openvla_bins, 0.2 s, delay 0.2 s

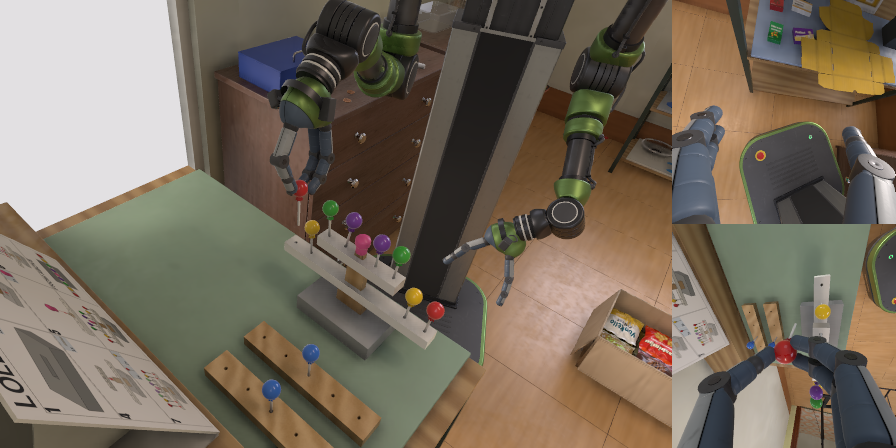R -55 -62 689, -13 93 35, 63 -20 75, 15, tips 0 -16 144, 12 15 146, -12 15 147. L 324 127 1060, -53 81 27, -74 -59 32, 126, tips 0 75 145, 12 -74 147, -12 -74 147. Base. Camera 1455, 10 -75 -65

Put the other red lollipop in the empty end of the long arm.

125 143 151 128 127 128 0 128 128 128 128 128 128 128 128 128 128 128 128 128 128 128 255 128 128 128 128 128 128 128 128 128 128 128 128
